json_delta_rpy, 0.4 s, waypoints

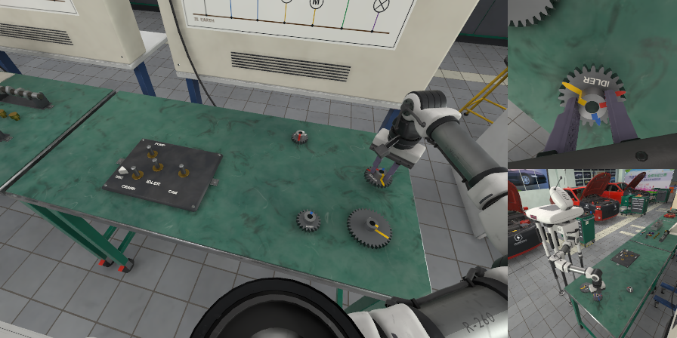R 758 -241 62, -1 0 -100, 49 87 0, 29. Base. Head 13 50. Camera 245 17 598, 63 15 -76, 23 -97 0

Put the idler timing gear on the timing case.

{"arm": {"position": {"x": -12.4, "y": 87.1, "z": 47.4}, "rotation": {"roll": 0.0, "pitch": -0.1, "yaw": 8.9}, "grip": 0.00}, "base": {"forward": 0.1, "left": 0.1, "turn_left": 0.0}}
